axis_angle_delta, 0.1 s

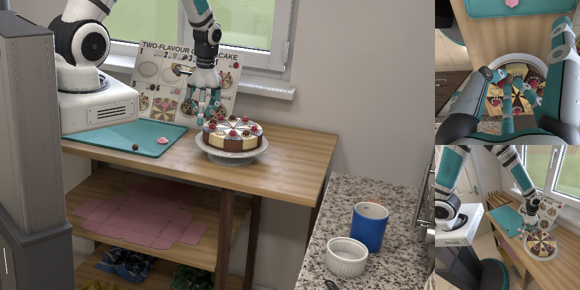R 507 86 149, 0 0 -100, 91 -41 0, 17, tips 0 -15 147, 102 -33 138, 10 14 146, -10 14 147, -102 -33 138. Base. Camera -438 -1146 727, 58 71 -41, 79 -61 6

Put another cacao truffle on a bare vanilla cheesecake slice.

position: 4.7 -3.1 1.2; rotation: -0.02 0.03 1.00 2.0; gripper: 0.2; thumb: 0.0 0.4 -0.2; index: 0.0 0.0 0.0; middle: -0.1 -0.2 -0.1; ring: 0.2 -0.3 -0.1; little: 0.0 0.0 0.0
base: 0.0 0.0 0.0
